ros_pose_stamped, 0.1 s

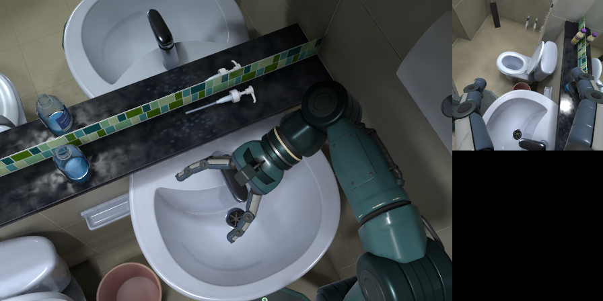R 314 -199 1299, 51 64 -57, 85 -49 21, 103, tips 0 -60 123, 10 58 124, -10 58 124. Camera 263 -39 1947, 8 -36 -93, -94 -34 5
pose: {position: {x: 0.3138, y: -0.1991, z: 1.2989}, orientation: {x: -0.742, y: -0.484, z: -0.441, w: 0.144}}
gripper: {position: 0.1033}
thumb: {thumb_x: 0.0000, thumb_y: -0.0595, thumb_z: 0.1226}
index: {index_x: 0.0097, index_y: 0.0582, index_z: 0.1236}
middle: {middle_x: -0.0097, middle_y: 0.0582, middle_z: 0.1236}

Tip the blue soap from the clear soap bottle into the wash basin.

pose: {position: {x: 0.3369, y: -0.2106, z: 1.2786}, orientation: {x: -0.779, y: -0.442, z: -0.422, w: 0.143}}
gripper: {position: 0.0976}
thumb: {thumb_x: 0.0000, thumb_y: -0.0555, thumb_z: 0.1226}
index: {index_x: 0.0097, index_y: 0.0542, index_z: 0.1236}
middle: {middle_x: -0.0097, middle_y: 0.0542, middle_z: 0.1236}
